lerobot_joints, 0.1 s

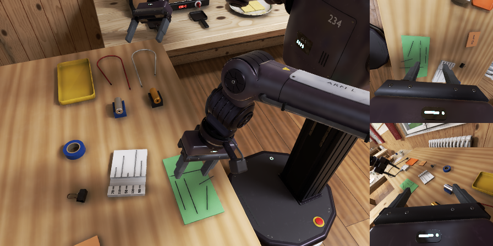R joints -11 61 35 111 -69 20 -106, 493 -326 231, 59 68 -43, 63 -73 -27, 110. L joints 111 40 -107 110 -70 -3 -114, 522 129 147, 33 -7 -94, 94 -5 33, 59. Torso joints 670. Camera 669 459 709, -25 -63 -74, -93 38 -1
{"right_j1.pos": -11.1, "right_j2.pos": 60.8, "right_j3.pos": 35.4, "right_j4.pos": 111.4, "right_j5.pos": -68.7, "right_j6.pos": 19.8, "right_j7.pos": -106.1, "right_grip.pos": 100, "left_j1.pos": 111.0, "left_j2.pos": 40.2, "left_j3.pos": -107.1, "left_j4.pos": 110.1, "left_j5.pos": -70.4, "left_j6.pos": -2.8, "left_j7.pos": -114.0, "left_grip.pos": 54, "t1.pos": 670.5}

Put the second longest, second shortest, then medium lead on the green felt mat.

{"done": true}
